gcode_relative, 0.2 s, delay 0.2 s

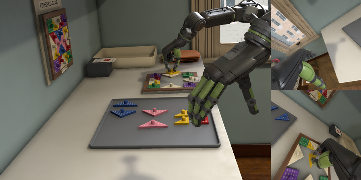R 429 -458 843, 0 1 -100, 92 -40 -1, 1, tips 15 35 124, 16 57 126, 7 44 66, -10 41 58, -22 41 52. L 497 316 971, 0 0 -100, -100 0 0, 96, tips 15 12 123, 21 -106 124, 4 -106 125, -13 -107 122, -28 -104 102. Base. Camera 709 846 1223, -8 -94 -33, -99 11 -8

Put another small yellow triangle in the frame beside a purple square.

T1 G91 G1 X4.4 Y-30.2 Z-11.8 A0.0 B0.0 C-6.5 S0.0
